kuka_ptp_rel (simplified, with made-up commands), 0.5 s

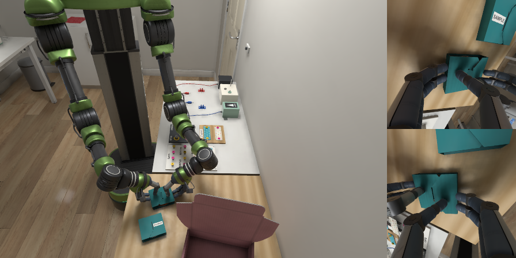R joints -18 32 63 56 -85 99, 610 88 801, -5 29 -96, 14 -95 -30, 15, tips 0 -17 146, 12 16 147, -12 15 147. L joints 12 23 73 65 -96 94, 619 179 792, 6 -41 -91, 14 -90 41, 15, tips 0 16 145, 12 -15 147, -12 -16 146. Torso joints 558. Base. Camera 1163 118 1692, -71 19 -68, 23 97 3

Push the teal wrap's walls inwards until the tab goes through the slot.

R: PTP_REL {A1 -0.72, A2 0.11, A3 0.42, A4 -1.61, A5 0.03, A6 0.98}
R: GRIP(14.9)
R: SET_index({index_x 0.0, index_y -0.4, index_z -1.3})
L: PTP_REL {A1 -0.20, A2 -0.07, A3 0.31, A4 -0.43, A5 0.09, A6 0.15}
L: GRIP(14.8)
